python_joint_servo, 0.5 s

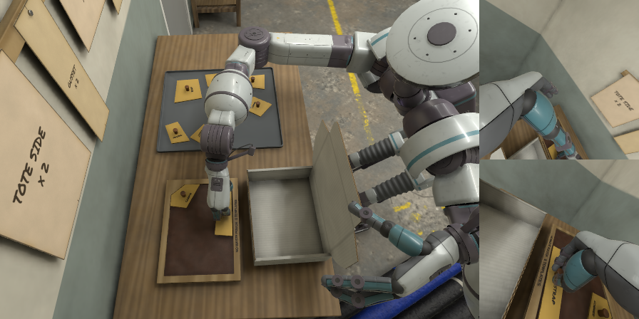R joints 126 21 -84 90 92 -58 -2, 763 168 907, -2 1 -100, 33 94 0, 6, tips 21 42 153, 34 67 155, 9 68 154. L joints 62 75 33 133 74 -89 118, 563 424 1285, 73 -60 -33, -59 -79 15, 119, tips 21 13 152, 30 -130 154, 6 -130 154. Torso joints 277. Base. Camera 768 520 1834, -8 -49 -87, -98 19 -1
right.servo_j([2.198, 0.364, -1.470, 1.569, 1.612, -1.020, -0.032])
right.gripper.move(0.006)
right.move_thumb(0.021, 0.042, 0.153)
right.move_index(0.034, 0.067, 0.155)
right.move_middle(0.009, 0.068, 0.154)
left.servo_j([1.081, 1.302, 0.579, 2.314, 1.295, -1.559, 2.060])
left.gripper.move(0.119)
left.move_thumb(0.021, 0.013, 0.152)
left.move_index(0.030, -0.130, 0.154)
left.move_middle(0.006, -0.130, 0.154)
torso.move(0.277)
base.move(0.000, 0.000, 0.000)

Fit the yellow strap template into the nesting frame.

right.servo_j([2.189, 0.368, -1.472, 1.577, 1.603, -1.017, -0.028])
right.gripper.move(0.000)
right.move_thumb(0.022, 0.045, 0.152)
right.move_index(0.033, 0.064, 0.153)
